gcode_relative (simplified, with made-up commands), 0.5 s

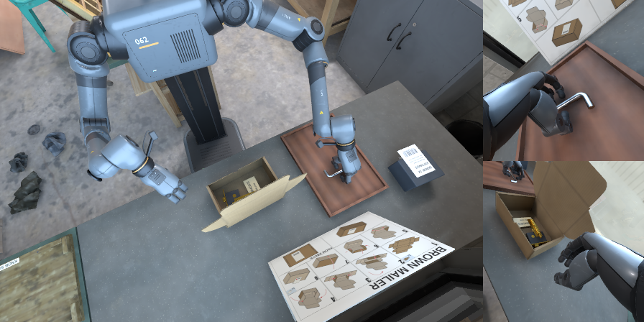R 491 -124 968, 0 -1 -100, 82 57 0, 23, tips 17 27 123, 25 67 125, 6 67 125, -14 67 121. L 577 477 807, -1 0 -100, -98 -20 1, 15, tips 18 -25 108, 26 -68 109, 6 -44 75, -13 -40 67. Base. Camera 770 68 1690, -38 5 -92, 30 95 -7

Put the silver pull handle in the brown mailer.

T1 G91 G1 X0.0 Y0.0 Z0.0 A0.0 B0.0 C0.0 S23.9
T2 G91 G1 X-0.1 Y0.6 Z-2.4 A0.0 B-0.1 C0.0 S8.8
T2 M100 (thumb) 0.0 -5.0 -0.1
T2 M100 (index) 0.0 5.5 -1.0
